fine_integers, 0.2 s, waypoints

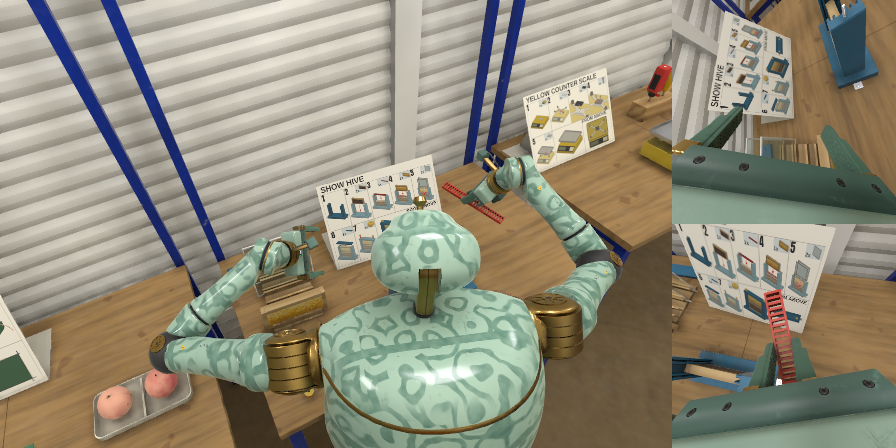R 597 -275 289, 52 36 -78, 66 -75 9, 23. L 468 189 285, 56 -53 -64, -74 3 -67, 110. Base. Camera -314 132 1139, 72 -1 -70, -10 -99 -9
59695,-27494,28889,-26296,-10396,-9716,2273,46752,18892,28481,-16844,21561,-12684,10970,0,0,0

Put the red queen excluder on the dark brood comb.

56437,-23151,28946,-24149,-14153,-8268,14,46721,18860,28525,-16816,21563,-12697,10970,9,42,-10
